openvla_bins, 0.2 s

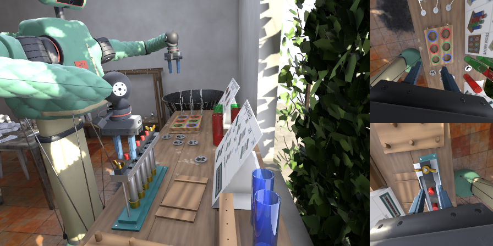R -180 98 679, 7 95 31, -98 1 17, 32. L -68 -340 1441, 7 94 32, 85 11 -52, 50. Camera 510, -7 -94 -32

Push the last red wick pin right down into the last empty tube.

127 125 127 128 128 128 75 128 128 128 128 128 128 117
